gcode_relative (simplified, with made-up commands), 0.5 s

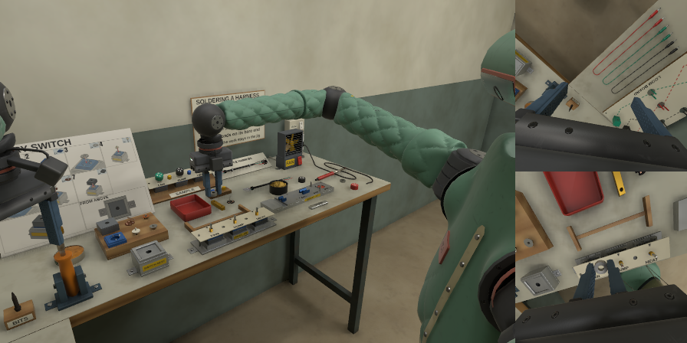R 721 -218 135, 0 0 -100, -66 -75 0, 22. L 754 313 262, 0 0 -100, 0 100 0, 110. Base. Camera 324 563 535, 30 -88 -37, -95 -31 -1

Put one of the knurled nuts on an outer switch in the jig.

T1 G91 G1 X-13.5 Y49.4 Z-2.2 A-0.1 B-0.3 C49.4 S0.4
T2 G91 G1 X-0.1 Y0.5 Z0.0
